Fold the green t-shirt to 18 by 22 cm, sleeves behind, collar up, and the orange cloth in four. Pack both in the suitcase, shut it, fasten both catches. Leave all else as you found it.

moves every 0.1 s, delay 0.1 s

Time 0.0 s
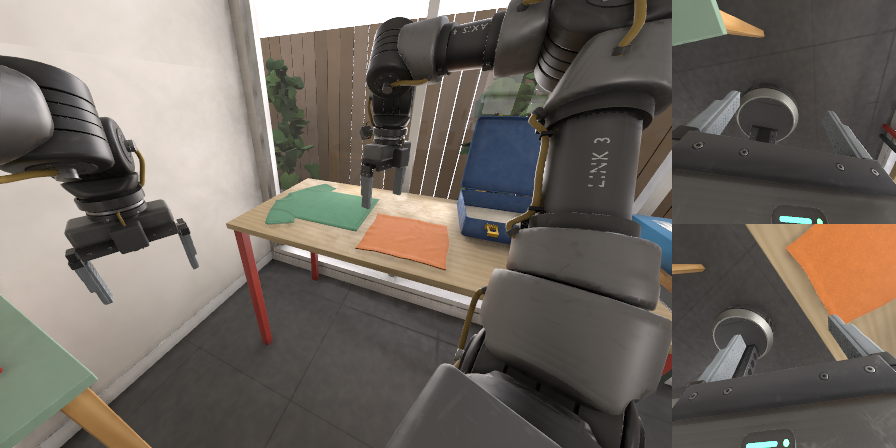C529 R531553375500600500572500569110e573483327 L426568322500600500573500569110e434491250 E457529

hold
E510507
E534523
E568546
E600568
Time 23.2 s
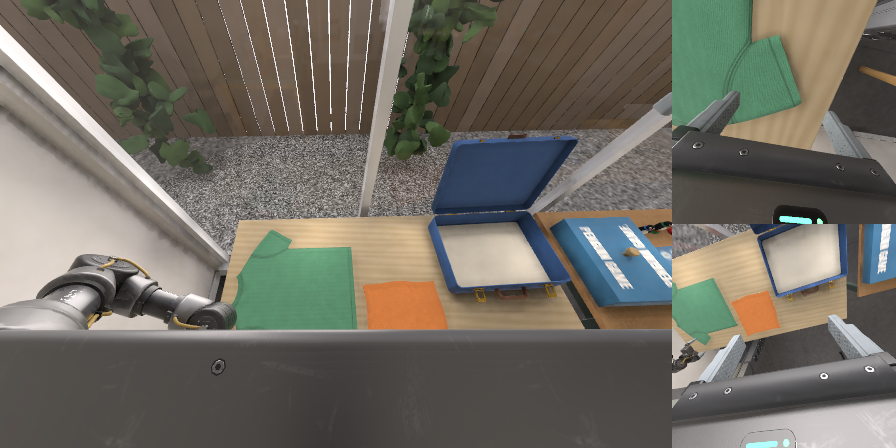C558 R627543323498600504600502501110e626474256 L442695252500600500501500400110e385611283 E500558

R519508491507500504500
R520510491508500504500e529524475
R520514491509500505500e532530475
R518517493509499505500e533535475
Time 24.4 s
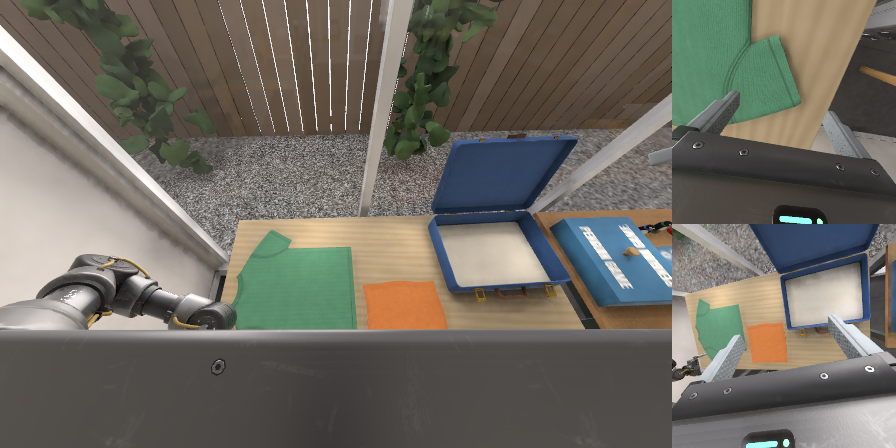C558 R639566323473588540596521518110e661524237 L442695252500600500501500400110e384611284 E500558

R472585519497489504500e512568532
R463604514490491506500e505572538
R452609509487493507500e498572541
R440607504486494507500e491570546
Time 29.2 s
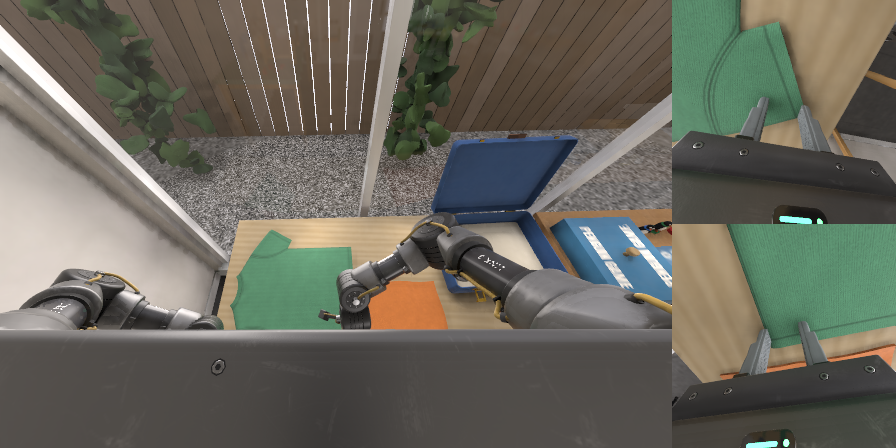C558 R515707276500600500496500600038e562611310 L440707251500600500504500400040e380612276 E500558

hold
R500501500 L500501500
R500503500 L500503500
R500504500 L500504500
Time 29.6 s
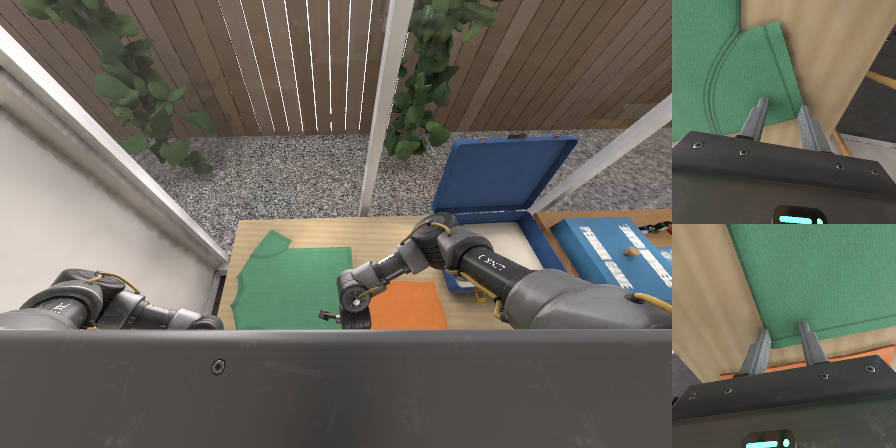C558 R515707276500600500496500600038e562611310 L440707251500600500504500400040e380612276 E500558

R500503500
hold
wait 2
R500501500 L501502499
R500503500 L500503499
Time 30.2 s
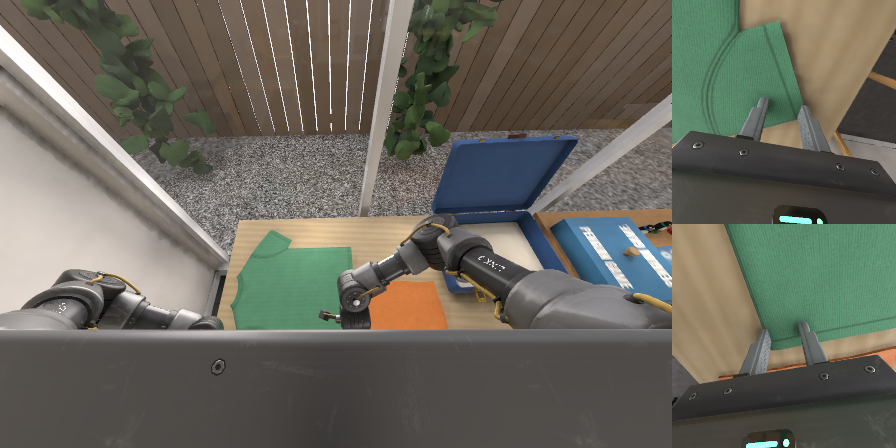C558 R515708276500600500496500600038e562612309 L440708251500600500504500400040e380612276 E500558

hold
hold
R500501502500500499490 L500501503500500500490
R500501503500500499490 L500501505
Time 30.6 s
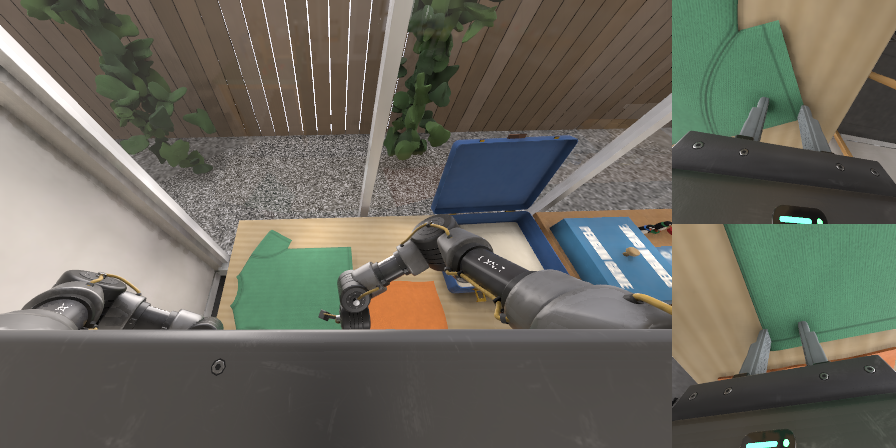C558 R515708277500600500496500600038e562612309 L440708251500600500504500400040e380612276 E500558

R500501503500500500490
L500501502
hold
hold
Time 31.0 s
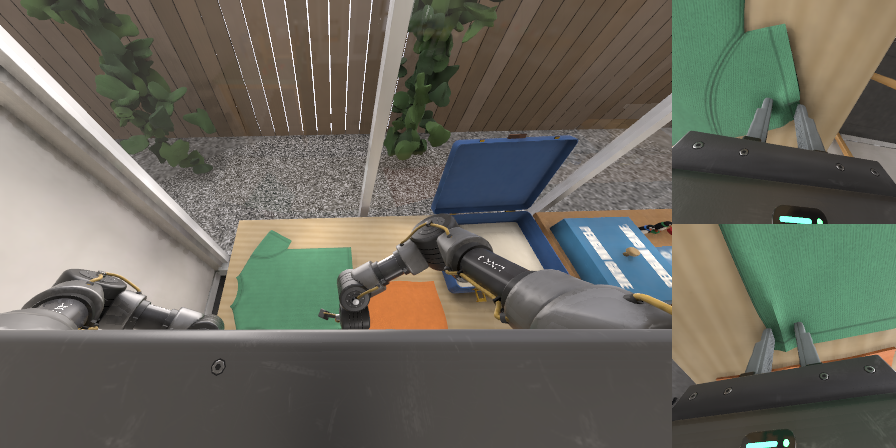C558 R515708277500600500496500600028e562612309 L440708252500600500504500400030e380612276 E500558

hold
hold
R501501503500500500492 L500501504500500500490
R500501505 L500501506
hold
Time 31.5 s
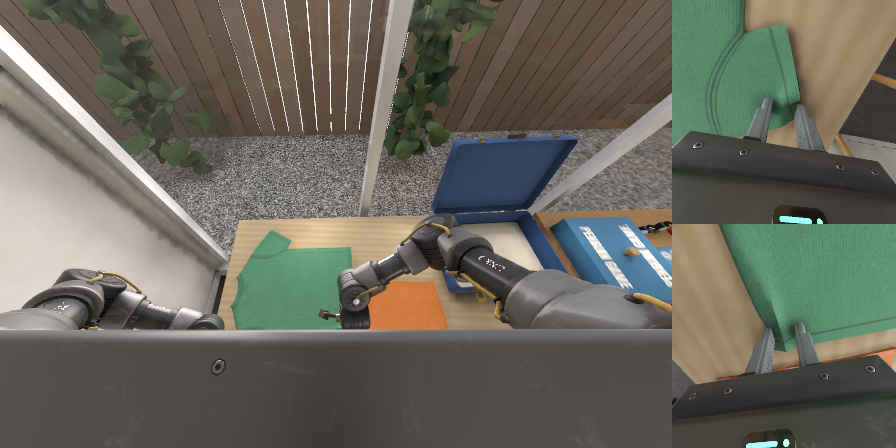C558 R515708278500600500496500600021e562612310 L440708253500600499504499400030e380612276 E500558

hold
hold
R501501501
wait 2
R500501504500500500490 L500501503501500500490
